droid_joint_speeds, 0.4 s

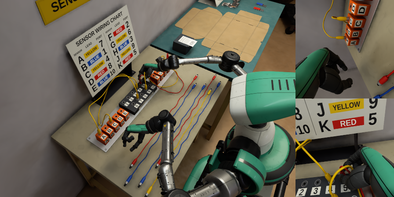R joints 104 42 -82 90 -120 48 -87, 717 -72 928, 24 65 -72, 94 -34 0, 0, tips 15 36 124, 17 56 125, 6 44 65, -10 41 58, -21 40 53. L joints 147 62 -119 129 54 -100 43, 508 323 961, 1 73 -69, -100 0 -1, 11, tips 16 -29 124, 15 -65 125, 6 -44 74, -10 -40 66, -21 -39 59. Torso joints 129. Base. Camera 224 624 1805, 34 -53 -78, -83 -55 2

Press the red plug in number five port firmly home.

[-0.01, 0.01, 0.00, 0.01, 0.00, -0.01, 0.00, 1.00, 0.004, 0.016, -0.010, 0.004, -0.015, -0.008, 0.000, 0.003, -0.001, 0.000, 0.006, -0.004, -0.001, 0.003, -0.003, 0.00, 0.00, 0.00, 0.00, 0.00, 0.00, 0.00, 0.89, 0.000, 0.000, 0.000, 0.000, 0.000, 0.000, 0.000, 0.000, 0.000, 0.000, 0.000, 0.000, 0.000, 0.000, 0.000, 0.000, 0.000, 0.000, 0.000]
